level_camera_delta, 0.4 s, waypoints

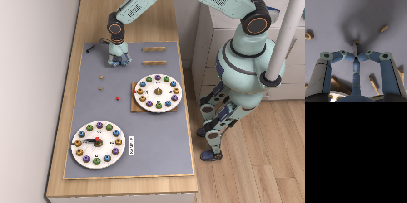R -159 1096 1048, -1 100 0, 79 1 61, 10, tips 0 -13 133, 11 8 132, -11 7 132. Base. Camera 1126, 0 81 59, 100 0 0

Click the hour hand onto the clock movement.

R530440470500500500490t500517485i478485477m521486479 B500500500
